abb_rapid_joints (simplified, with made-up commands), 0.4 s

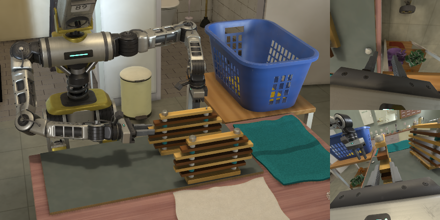R joints 48 6 -65 76 -65 33 -70, 443 211 130, 1 99 -11, 100 -1 0, 27. L joints 83 105 -94 119 -93 80 -86, 271 464 78, 0 0 -100, -98 18 0, 40. Torso joints 439. Base. Camera 1993 -218 1112, -83 26 -49, 30 95 1
T_ROB_R: MoveAbsJ [48.3,5.7,-64.6,76.0,-64.9,33.1,-70.2], v10, fine, tool0;
T_ROB_R: g_MoveTo 27.2;
T_ROB_L: MoveAbsJ [83.5,105.1,-94.1,119.1,-93.4,80.4,-86.3], v10, fine, tool0;
T_ROB_L: g_MoveTo 39.6;
Set_torso [438.7];
Set_base [0.0,0.0,0.0];

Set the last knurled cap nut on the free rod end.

T_ROB_R: MoveAbsJ [48.4,5.7,-64.6,75.9,-64.8,33.4,-70.3], v10, fine, tool0;
T_ROB_R: g_MoveTo 23.2;
T_ROB_L: MoveAbsJ [81.7,94.6,-94.1,108.6,-93.3,78.0,-65.8], v150, fine, tool0;
